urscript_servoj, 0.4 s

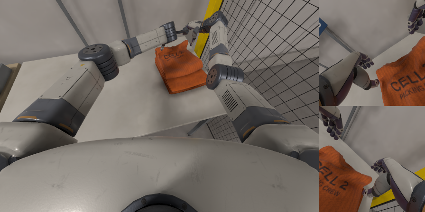R joints 66 2 10 35 28 -56 -45, 838 -189 983, 28 15 -95, 83 47 32, 76, tips 15 1 124, 21 92 126, 4 92 125, -13 93 122, -28 94 107. L joints 79 -1 -85 50 24 -71 80, 777 -5 982, 30 10 -95, -90 -28 -32, 50, tips 15 -14 124, 21 -79 125, 4 -79 125, -12 -80 122, -28 -82 109. Torso joints 718. Base. Head 0 63. Camera 113 0 1409, 45 0 -89, 0 -100 0
servoj([1.1493, 0.0373, 0.1748, 0.6041, 0.4866, -0.9839, -0.7900]) # right
rq_move(53) # right
set_thumb([0.015, 0.001, 0.124]) # right
set_index([0.021, 0.092, 0.126]) # right
set_middle([0.004, 0.092, 0.125]) # right
set_ring([-0.013, 0.093, 0.122]) # right
set_little([-0.028, 0.094, 0.107]) # right
servoj([1.3804, -0.0208, -1.4899, 0.8773, 0.4174, -1.2332, 1.4010]) # left
rq_move(122) # left
set_thumb([0.015, -0.014, 0.124]) # left
set_index([0.021, -0.079, 0.125]) # left
set_middle([0.004, -0.079, 0.125]) # left
set_ring([-0.012, -0.080, 0.122]) # left
set_little([-0.028, -0.082, 0.109]) # left
set_torso([0.718])
set_base([0.000, 0.000, 0.0000])
set_head([0.0014, 1.1005])

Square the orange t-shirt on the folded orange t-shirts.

servoj([1.1129, 0.0479, 0.1481, 0.7322, 0.4421, -1.1196, -0.7128]) # right
set_thumb([0.015, 0.002, 0.124]) # right
set_ring([-0.013, 0.093, 0.121]) # right
set_little([-0.027, 0.094, 0.107]) # right
servoj([1.3871, 0.0117, -1.4507, 0.9739, 0.4786, -1.3137, 1.3708]) # left
rq_move(123) # left
set_thumb([0.015, -0.014, 0.125]) # left
set_index([0.021, -0.080, 0.125]) # left
set_base([0.000, 0.000, -0.0002])
set_head([-0.0003, 1.0980])
